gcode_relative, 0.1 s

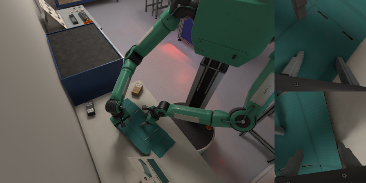R 564 -307 42, -10 19 -98, 93 -33 -16, 75. L 450 -234 18, 17 -51 -84, -95 -31 0, 70. Camera 898 31 927, -53 -37 -76, -56 83 -1

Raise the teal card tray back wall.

T1 G91 G1 X-4.9 Y0.8 Z4.9 A0.7 B-0.4 C0.2 S72.1
T2 G91 G1 X0.0 Y0.0 Z0.0 A0.0 B0.0 C0.0 S70.0
